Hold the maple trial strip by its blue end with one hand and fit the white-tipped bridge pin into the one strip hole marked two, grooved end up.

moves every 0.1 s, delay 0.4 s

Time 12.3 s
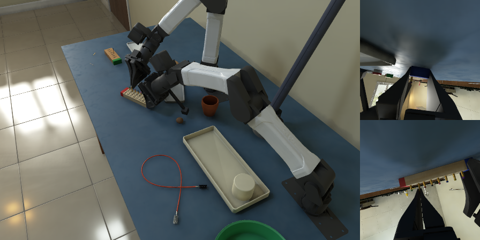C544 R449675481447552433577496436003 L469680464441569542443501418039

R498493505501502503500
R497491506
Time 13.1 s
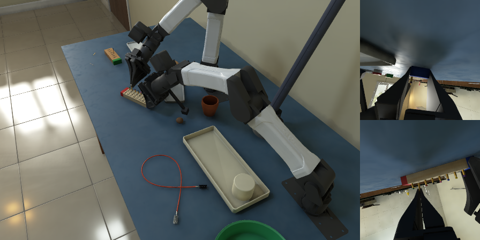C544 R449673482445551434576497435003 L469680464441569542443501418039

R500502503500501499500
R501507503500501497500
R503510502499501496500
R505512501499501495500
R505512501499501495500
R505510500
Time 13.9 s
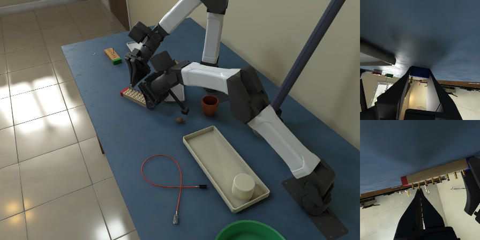C544 R449674482446552434576496435003 L469680464441569542443501418039

hold
R504509505502503496500
R503509510505504497500
R503509511506505497500
R502509510505504497500
R500507506504502499500
R499506501502500500500
R506509495498499496500
R515513491496498491500
R517514496498501490500
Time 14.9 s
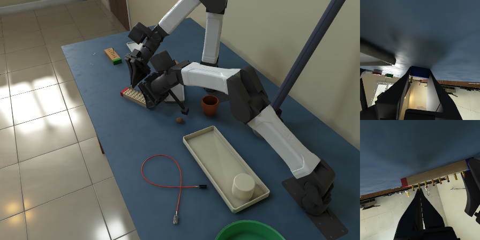C544 R449675482446552434576495435003 L469680464441569542443501418039

R517514500500503490500
R513514502500502491500
R509514502501502493500
R508514501
R508514500500501494500
hold
R508512501
hold
R508511500501501495508
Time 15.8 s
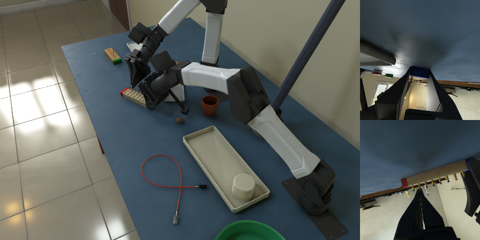C544 R449675482446552434576495435003 L469680464441569542443501418039

R507509500503501499500
R506508500505501503500
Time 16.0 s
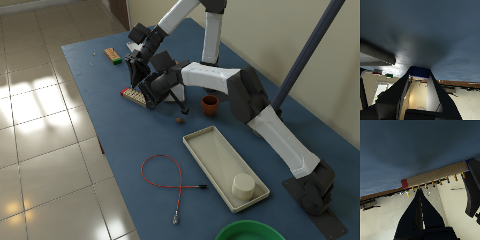C544 R449675482446552434576495435003 L469680464441569542443501418039

R506509500507501506500
R506511500508501506500
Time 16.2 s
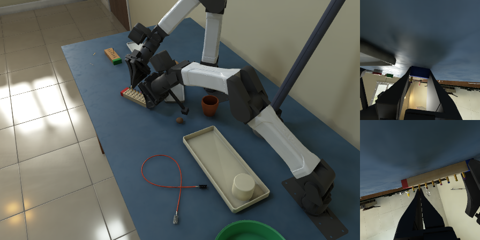C544 R449675482446552434575495435003 L469680464441569542443501418039

R506515500506501503500
R507519500504501499500
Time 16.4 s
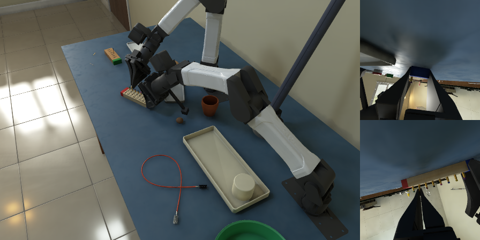C544 R449675482446552434576495435004 L469680464441569542443501418039

R507520500
hold
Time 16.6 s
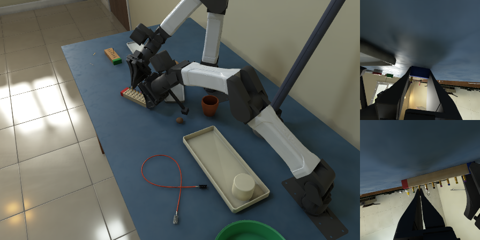C544 R450676482444551435576500435004 L469680464441569542443501418039

hold
R506514500501500497500
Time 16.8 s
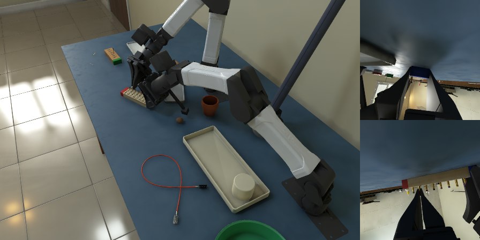C544 R450676482442551437575504435004 L469680464441569542443501418039

R505510499501499497500
R505508499
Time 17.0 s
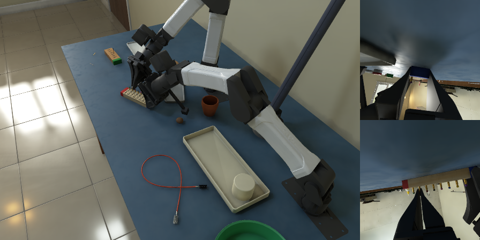C544 R450676482442551437575505434004 L469680464441569542443501418039

R507511499502498496500
hold
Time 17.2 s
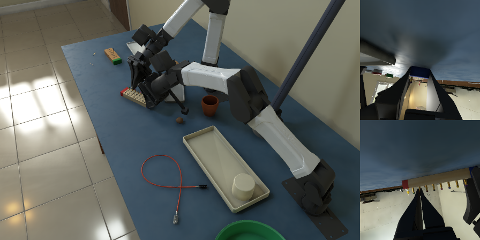C544 R450677482442551437575505434004 L469680464441569542443501418039

R507512499
hold
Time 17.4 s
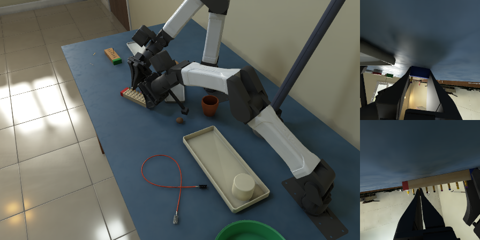C544 R450677481442551437575505434004 L469680464441569542443501418039

hold
R503506500501499498510 L499503500
R501501500500500500500 L500501500
R500500501 L501500500
R501499500
R501491500500500501500
R501482501 L500501499500500500530
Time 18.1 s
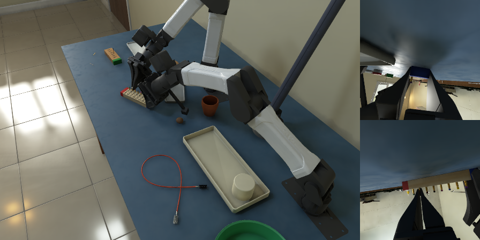C544 R450677481442551437575505435004 L469680464441569542443501418039

R504472504
R507463508
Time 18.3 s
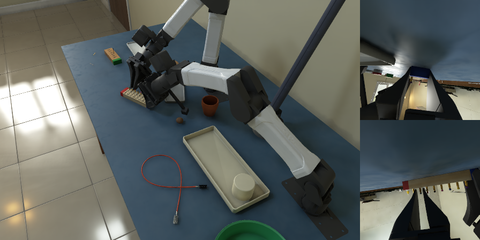C544 R449677482441551437575505434014 L469680464441569542443501418039

R513457515500499502500
R521456520 L502499500
R527462519 L506494497
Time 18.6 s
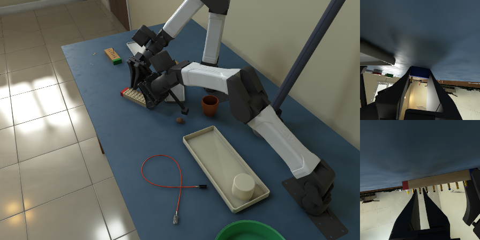C544 R450677482442551437575505434014 L469680464441569542443501418048

R528471515498497498500 L511487493
R525482506 L518475488
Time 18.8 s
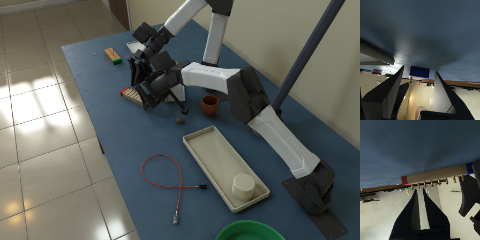C544 R450674482441551437575506434014 L469680464441569542443501418069

L525462484
L525451485
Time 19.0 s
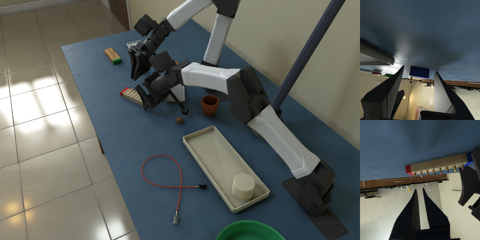C544 R451665487438550439573509433014 L469680464441569542443501418069

L521444489
L516451495
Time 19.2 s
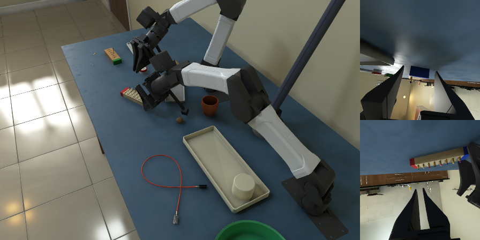C544 R453660491437550440573510432014 L469680464440568542443501418069

L512467497
hold
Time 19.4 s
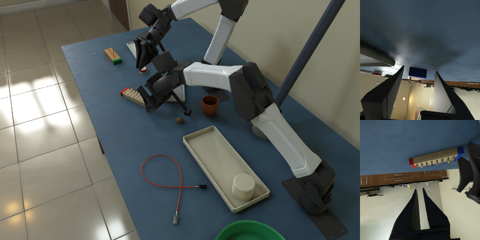C544 R456659492439551439573508432014 L472679461442571541443500418069

hold
hold
